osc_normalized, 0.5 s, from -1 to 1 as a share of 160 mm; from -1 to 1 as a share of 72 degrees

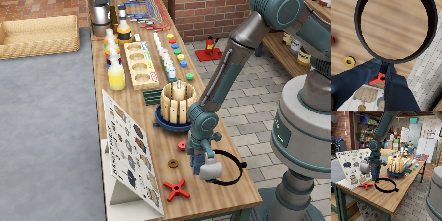R 524 171 97, 1 0 -100, -13 99 0, 13. Camera 700 940 1034, -7 -76 -65, -100 9 -1

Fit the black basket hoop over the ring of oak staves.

[0.155, -0.591, 0.503, 0.001, 0.000, -0.003, 1.00]
